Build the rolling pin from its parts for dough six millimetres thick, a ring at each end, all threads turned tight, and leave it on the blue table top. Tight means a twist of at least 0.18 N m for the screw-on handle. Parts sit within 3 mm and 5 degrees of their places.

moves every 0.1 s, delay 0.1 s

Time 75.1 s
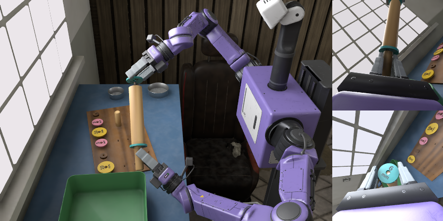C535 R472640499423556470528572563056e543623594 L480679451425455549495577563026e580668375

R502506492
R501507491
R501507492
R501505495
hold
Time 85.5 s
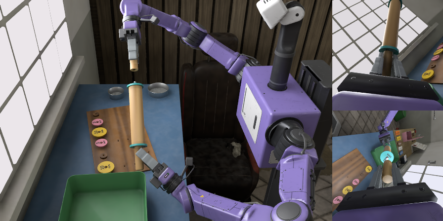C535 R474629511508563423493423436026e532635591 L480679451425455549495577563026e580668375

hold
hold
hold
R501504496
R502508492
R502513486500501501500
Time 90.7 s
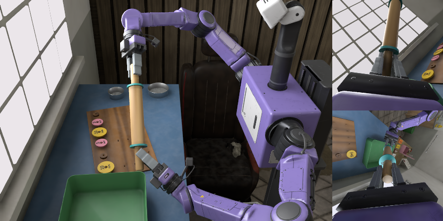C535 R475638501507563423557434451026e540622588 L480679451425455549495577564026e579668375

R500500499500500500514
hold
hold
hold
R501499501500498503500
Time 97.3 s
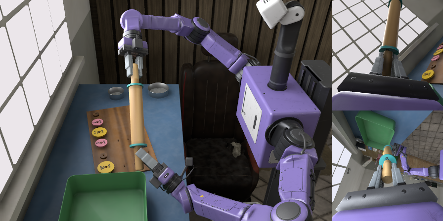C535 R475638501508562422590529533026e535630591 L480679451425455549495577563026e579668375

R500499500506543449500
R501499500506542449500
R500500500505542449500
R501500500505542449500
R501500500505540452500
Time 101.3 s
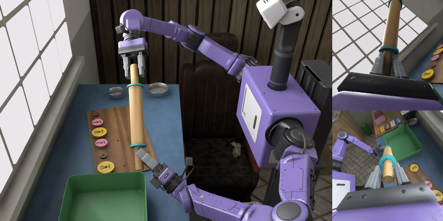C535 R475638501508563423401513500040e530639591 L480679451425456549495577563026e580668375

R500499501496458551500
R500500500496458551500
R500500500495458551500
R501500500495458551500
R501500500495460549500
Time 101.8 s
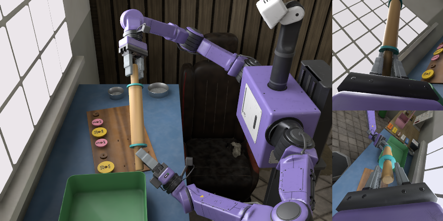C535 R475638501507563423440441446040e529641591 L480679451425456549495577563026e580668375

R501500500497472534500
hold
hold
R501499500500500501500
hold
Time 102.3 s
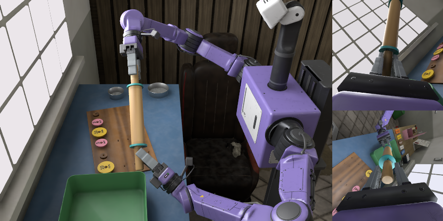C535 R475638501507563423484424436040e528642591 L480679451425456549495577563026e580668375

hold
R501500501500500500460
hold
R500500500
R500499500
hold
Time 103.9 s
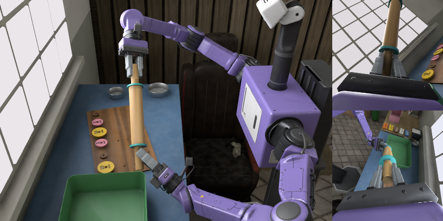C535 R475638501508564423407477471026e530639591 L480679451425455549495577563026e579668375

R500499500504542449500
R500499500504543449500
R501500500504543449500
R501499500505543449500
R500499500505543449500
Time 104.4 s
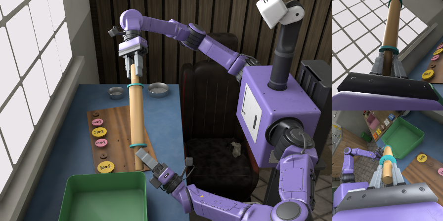C535 R475638501509563423421551533026e531637591 L480679451426455550495577563026e579668375

R500499500505542449500
R500500500505543449500
R500500500505543449500
R500500500505543449500
R500499500505542450500
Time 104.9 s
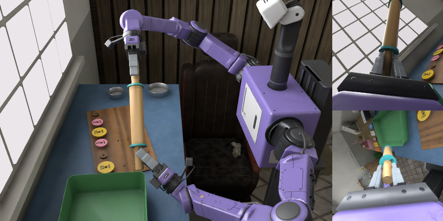C535 R475638500509563423511577563026e532634591 L480679451426455549495577563026e579668375

R500499500505542450500
R501499500505542450500e508488500
R501499500505543449500
R501500500505543449500
R500500500505543449500
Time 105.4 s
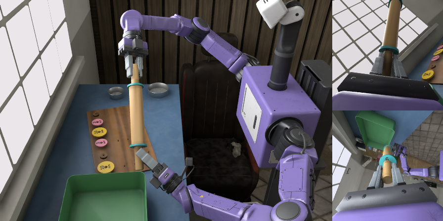C535 R475638500508562422590529533026e535630591 L480679451426455549495577564026e579668375

R500500500505542449500
R500500500505542449500
R500499500505542449500
R500499500505542449500
R500499500505540452500
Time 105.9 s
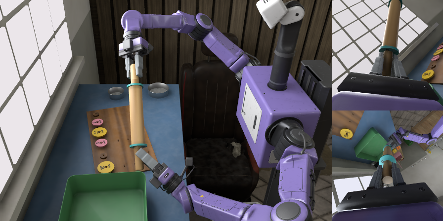C535 R475638500507563422584454471026e538626590 L480679451425455549495577564026e579668375

R500500500503528466500
R500500501502514483500
hold
hold
hold
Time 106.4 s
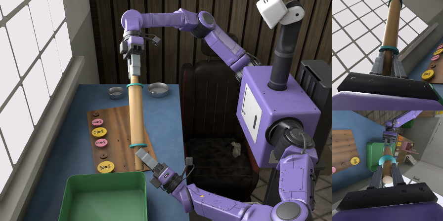C535 R475638500507563423539427444026e539623588 L480679451425455549495577563026e579668375

R501499500500500500514
hold
hold
hold
R501500500500498503500
R501500500499486518500
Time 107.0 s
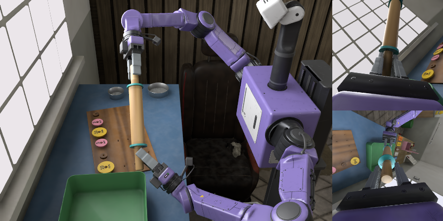C535 R475638500507563423539427444040e539623588 L480679451425456549495577563026e580668375

R501500500497472535500
R501500501495462547500
R500500501495459550500
R500500501495458551500
R501499500495458552500
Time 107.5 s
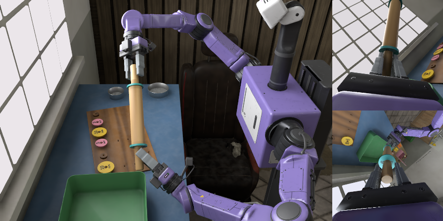C535 R475638500507563422586456473040e537626590 L480679451425456549495577563026e580668375

R501499500495458552500
R501499500495458552500
R501499500496459551500
R500500500495459551500
R501500500495458551500
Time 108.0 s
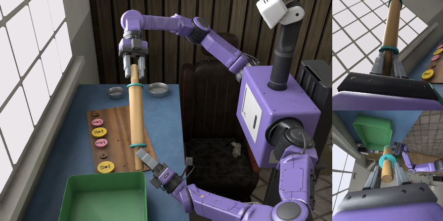C535 R475638500508562422588532535040e534631591 L480679451425456549495577563026e580668375

R501500501495458552500
R501500501495458552500
R501500500495458552500
R501500500495458551500
R501499500495458551500
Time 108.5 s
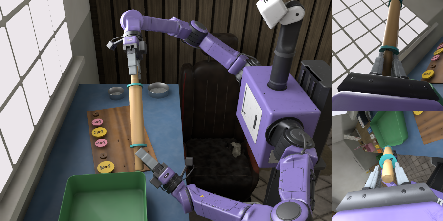C535 R475638501508563422506577563040e532635591 L480679451425456549495577563026e580668375

R500500500495459551500
R500500500495459552500
R501500500495458552500
R501499500495458552500
R501499500495458551500
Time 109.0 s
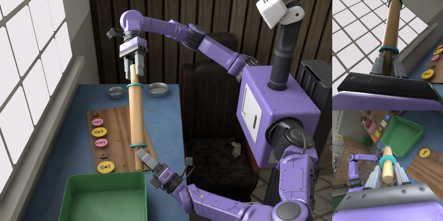C535 R475638500508563423418548531040e530638591 L480679451425456549495577563026e580668375

R500500500495458551500
R501499500495458551500
R501500501495458552500
R501500500495458552500
R500500500495458552500
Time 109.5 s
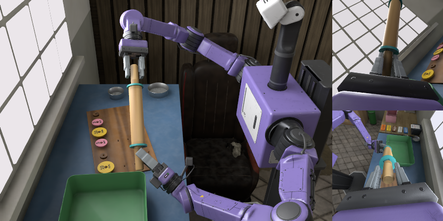C535 R475638500508563423409473469040e529640591 L480679451425456549495577563026e580668375

R500500500496459551500
R500499500496461548500
R501499500497473534500
R501499500498486517500
hold
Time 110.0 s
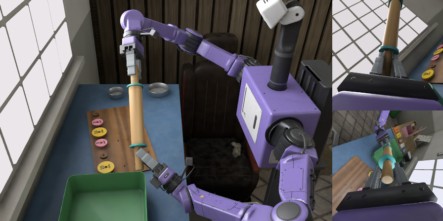C535 R475638500507563423479425437040e528642591 L480679451425456549495577563026e580668375

hold
hold
R501500501500500500460
hold
hold
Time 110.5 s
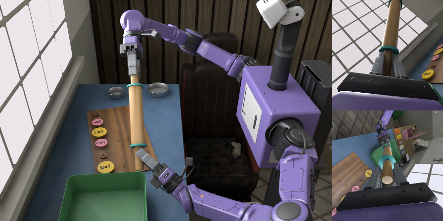C535 R475638500507563423485424437026e528643591 L480679451425455549495577563026e580668375

hold
R500499500501502497500
R501499500502514482500e503494500
R501500500503528466500
R501500500504538454500
R501499500505541450500
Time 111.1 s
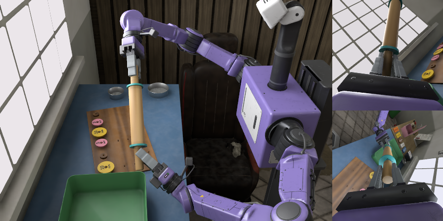C535 R475638500507563423462430439026e529641591 L480679451425456549496577563026e580668375

R500499500505542448500
R501499500505542449500
R501500500504542449500
R501499500504542449500
R501499500504542449500
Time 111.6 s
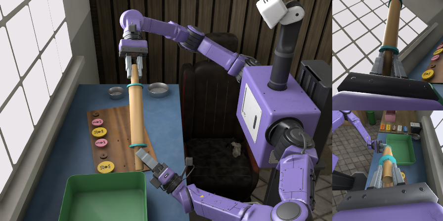C535 R475638500508564423402492483026e530639591 L480679451425455549495577563026e580668375

R501499500504542449500
R501500500504542449500
R500499500504543449500
R500499500505543449500
R500499500505543449500
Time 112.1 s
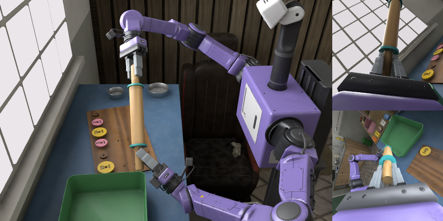C535 R475639500509563423434562543026e531637591 L480679451426455550495578563026e580668375

R500500500505543449500
R500499500505542449500
R500499500505542450500
R500499500505542450500
R501499500505543449500
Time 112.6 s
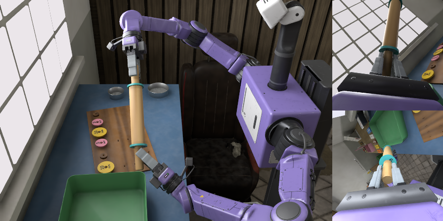C535 R475638500509563423530572562026e532634591 L480679451425455549495577563026e579668375

R500500500505543449500e507489501
R500500500505543449500
R500500500505542449500
R500499500505542449500
R500499500505542449500
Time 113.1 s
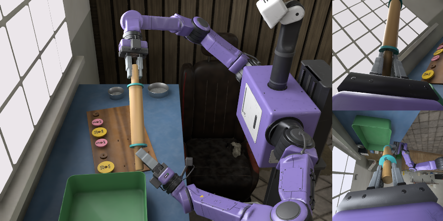C535 R475639500508562422597514521026e535630591 L480679451425455549495577564026e579668375

R501499500506542449500
R501499501505542449500
R501500501505542449500
R500500500505540452500
R500499500504528466500
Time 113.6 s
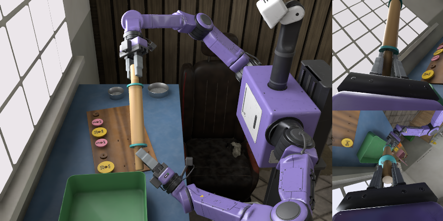C535 R475639500507563422571442460026e538625590 L480679451425455549495577563026e579668375

hold
hold
R501500501
hold
hold
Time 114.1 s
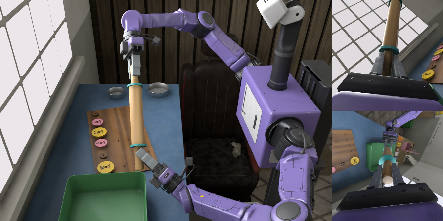C535 R475638500507563423540427444026e539624588 L480679451425455549495577564026e579668375

R501499500500500500514
hold
hold
R500500501
R500500501500498503500
R500500500499486518500
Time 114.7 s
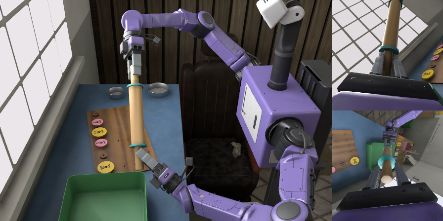C535 R475638500507563423540427444040e539624589 L480679451425456549495577563026e579668375

R501500500497472535500
R501500500496462547500
R501500501495459550500
R501499500495458551500
R501499500495458551500
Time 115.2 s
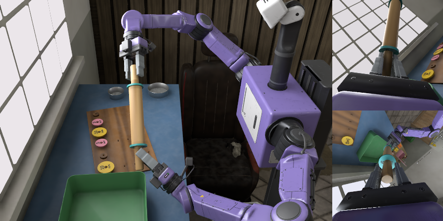C535 R475639500507563423586457473040e537627590 L480679451425456549495577563026e579668375

R501499500495458552500
R501500500495458552500
R501500500495458551500
R501500500495458551500
R500499500495458551500
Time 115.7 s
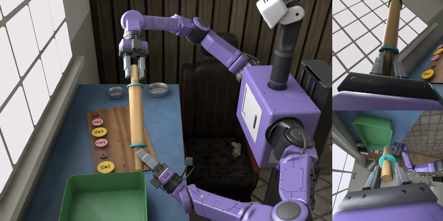C535 R475639500508563422588533535040e534631591 L480679451425456549495577563026e579668375

R501500500495458552500
R501499500495459552500
R501500500495459552500
R500499501495458551500
R500500501495458551500
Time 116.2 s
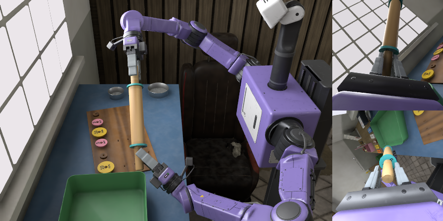C535 R475638500508563423505577563040e532635591 L480679451425456549495577563026e579668375

R501500500495458551500
R501500500495458552500
R501500500495458552500
R501499500495458552500
R501500500495458551500
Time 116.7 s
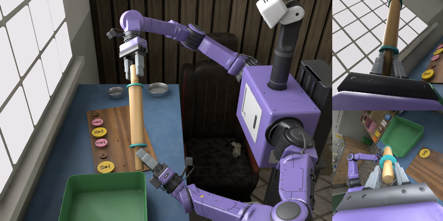C535 R475639500508563423418548530040e530638591 L480679451425456549495577563026e579668375

R500499500495458551500
R500500500495458551500
R501499500495458552500
R501500500495458552500
R501499500495458552500
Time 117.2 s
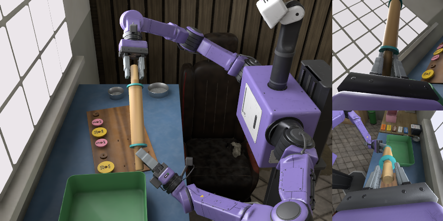C535 R475639500508563423409473468040e529641591 L480679451425456549495577563026e579668375

R500500501495458551500
R500500500496461549500
R500500500497473534500
R501499500499486517500
hold
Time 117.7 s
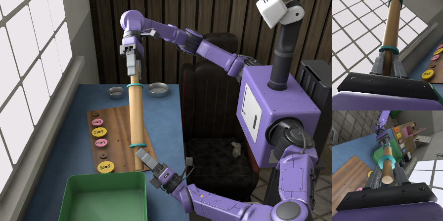C535 R475639500507563423481425437040e528643591 L480679451425456549495577563026e579668375

hold
hold
R501500500500500500493
hold
R501500500500500500493
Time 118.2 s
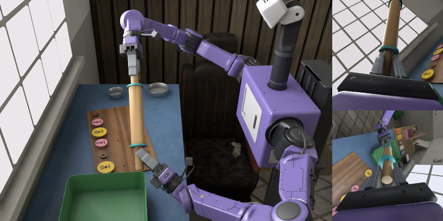C535 R475638500507564423486424436033e528643590 L480679451425456549495577563026e579668375

hold
R501500501500500500493
hold
R501500501500502497493
R500499500501514483500e502495500
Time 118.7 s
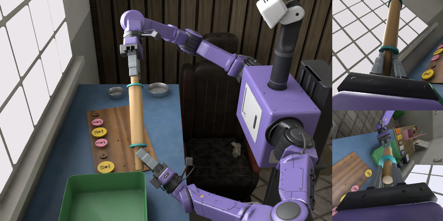C535 R475639500507563423486424436026e528643591 L480679451425455549495577563026e579668375

R500499500503527467500
R501499500504537455500
R501499500504540452500
R501500500504540451500
R500500500504540451500
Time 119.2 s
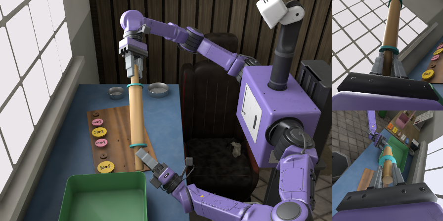C535 R475639500508564423425453453026e529641591 L480679451425456549495577563026e579668375

R501499500505541451500
R501499500505541451500
R501499500504541451500
R500500500504541451500
R500499500504541451500
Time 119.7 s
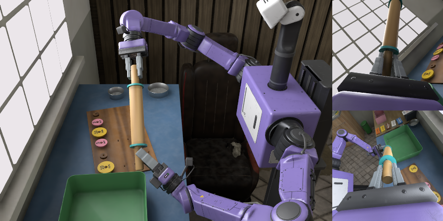C535 R475639500508563423404525510026e530639591 L480679451425455550496578563026e579668375

R500499500504541451500
R501499500505541451500
R501499500505541451500
R501499500505541451500
R500500500504541451500
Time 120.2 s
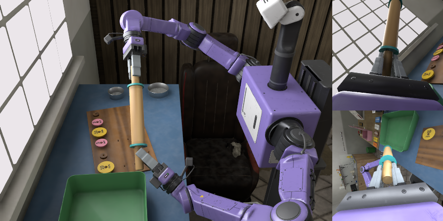C535 R475639500509563423468575558026e531636591 L480679451426455549495577563026e579668375

R500500500504541451500
R500500500504539453500
R501499500503532461500
R501499500502523471500
R501499500501515482500
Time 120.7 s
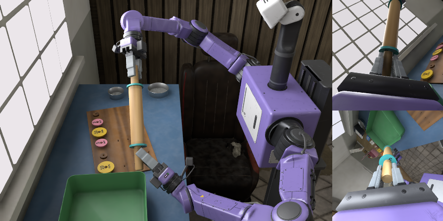C535 R475639500508563423552563557026e533634591 L480679451425456550497577563026e580668375

R500500500501509488500e503495499
R500499500501506493500
R501499500500504494500
hold
R501500501500502498500
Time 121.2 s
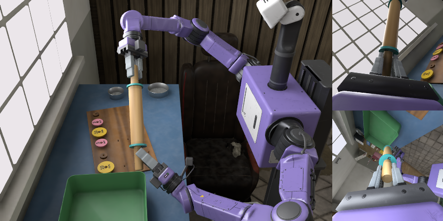C535 R475639500508563423568553550026e534632591 L480679451425456550496577563026e580668375

hold
hold
hold
R500499500500501500538
hold
hold
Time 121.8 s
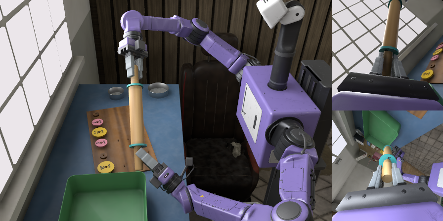C535 R475639500508563422569553550037e534632591 L480679451425456550496578563026e580668375

hold
R502499500500499501500
R509496497500496506500
R518491493500491512500
R527486488500485521500
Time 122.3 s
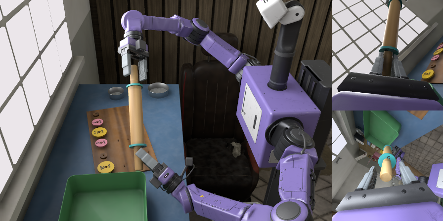C535 R476638499507563423566555551064e534632591 L480679451425456549495577563026e579668375

R532484486501480529500
R531488485503475536500
R526493486504471541500
R519498488505469543500
R514501490506468543500
